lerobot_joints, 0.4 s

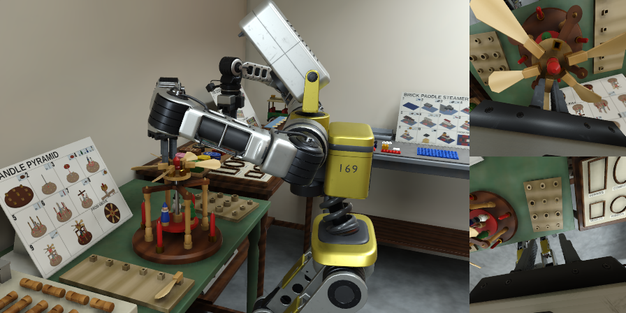R joints 130 67 -102 125 -62 102 70, 313 -257 291, 0 0 -100, -18 -98 0, 44. L joints 110 14 -95 87 -72 89 35, 437 0 250, 4 -2 -100, 61 79 0, 13. Torso joints 354. Base. Camera -2 1178 642, 19 -94 -29, -98 -21 2
{"right_j1.pos": 130.4, "right_j2.pos": 67.1, "right_j3.pos": -101.7, "right_j4.pos": 125.1, "right_j5.pos": -62.3, "right_j6.pos": 101.9, "right_j7.pos": 69.9, "right_grip.pos": 40, "left_j1.pos": 110.1, "left_j2.pos": 13.9, "left_j3.pos": -95.0, "left_j4.pos": 87.3, "left_j5.pos": -72.0, "left_j6.pos": 89.0, "left_j7.pos": 35.2, "left_grip.pos": 12, "t1.pos": 354.3, "forward.pos": 0.0, "left.pos": 0.0, "turn_left.pos": 0.0}

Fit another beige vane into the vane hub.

{"right_j1.pos": 130.4, "right_j2.pos": 67.1, "right_j3.pos": -101.7, "right_j4.pos": 125.1, "right_j5.pos": -62.3, "right_j6.pos": 101.9, "right_j7.pos": 69.9, "right_grip.pos": 40, "left_j1.pos": 110.2, "left_j2.pos": 13.9, "left_j3.pos": -95.0, "left_j4.pos": 87.3, "left_j5.pos": -72.0, "left_j6.pos": 89.1, "left_j7.pos": 35.2, "left_grip.pos": 25, "t1.pos": 354.3, "forward.pos": -0.1, "left.pos": 0.0, "turn_left.pos": 0.0}
